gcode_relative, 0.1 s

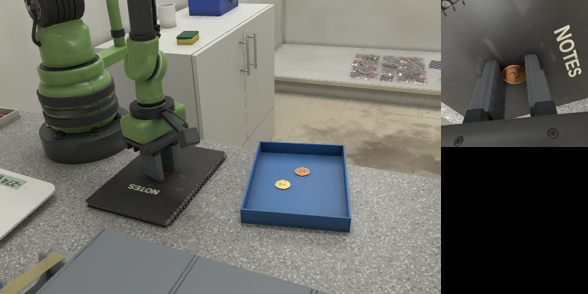R 218 -68 25, 0 0 -100, -30 -95 0, 23. Camera 573 -547 387, -39 78 -49, 91 41 -7

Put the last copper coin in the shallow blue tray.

G91 G1 X0.0 Y0.1 Z2.9 A0.0 B0.0 C0.0 S18.2
